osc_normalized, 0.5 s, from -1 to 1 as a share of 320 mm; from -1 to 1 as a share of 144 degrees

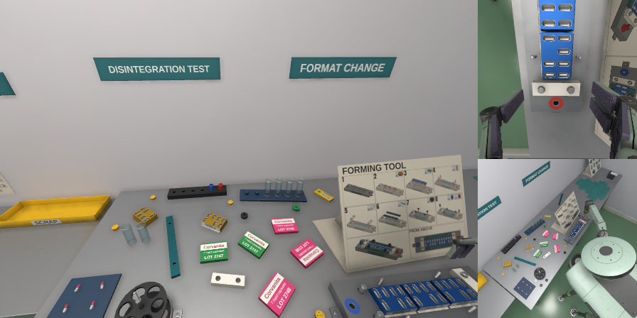R 584 -509 83, 0 0 -100, 96 27 0, 101. Base. Camera 246 15 541, 86 14 -49, 16 -99 0

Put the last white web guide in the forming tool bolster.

[-0.043, 0.386, 0.055, 0.002, -0.002, 0.098, -0.69, 0.000, 0.000, 0.000]
